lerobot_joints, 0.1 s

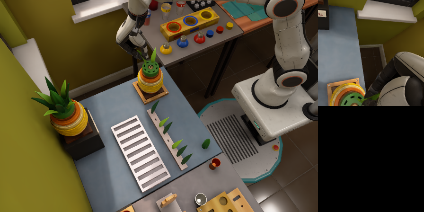R joints 30 24 75 -29 85 -16, 577 -289 237, -40 24 -88, 69 -56 -46, 0, tips 21 57 177, 23 77 178, 9 64 89, -15 61 80, -31 60 72. Torso joints 461. Base. Camera 793 313 982, -22 -43 -88, -92 39 4
{"j1.pos": 29.8, "j2.pos": 24.0, "j3.pos": 75.2, "j4.pos": -29.3, "j5.pos": 85.3, "j6.pos": -16.3, "grip.pos": 0, "thumb_x.pos": 21.2, "thumb_y.pos": 57.1, "thumb_z.pos": 176.6, "index_x.pos": 23.4, "index_y.pos": 76.6, "index_z.pos": 177.8, "middle_x.pos": 9.3, "middle_y.pos": 64.0, "middle_z.pos": 88.9, "ring_x.pos": -14.5, "ring_y.pos": 61.0, "ring_z.pos": 79.6, "little_x.pos": -31.1, "little_y.pos": 59.6, "little_z.pos": 72.3, "t1.pos": 461.3, "forward.pos": 0.0, "left.pos": 0.0, "turn_left.pos": 0.0}

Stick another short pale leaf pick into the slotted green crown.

{"j1.pos": 30.0, "j2.pos": 23.8, "j3.pos": 75.5, "j4.pos": -28.2, "j5.pos": 84.3, "j6.pos": -19.8, "grip.pos": 0, "thumb_x.pos": 22.5, "thumb_y.pos": 69.3, "thumb_z.pos": 172.7, "index_x.pos": 24.6, "index_y.pos": 65.5, "index_z.pos": 173.8, "middle_x.pos": 9.3, "middle_y.pos": 64.0, "middle_z.pos": 88.6, "ring_x.pos": -14.9, "ring_y.pos": 61.4, "ring_z.pos": 79.2, "little_x.pos": -30.5, "little_y.pos": 59.6, "little_z.pos": 72.2, "t1.pos": 461.3, "forward.pos": 0.0, "left.pos": 0.0, "turn_left.pos": 0.0}
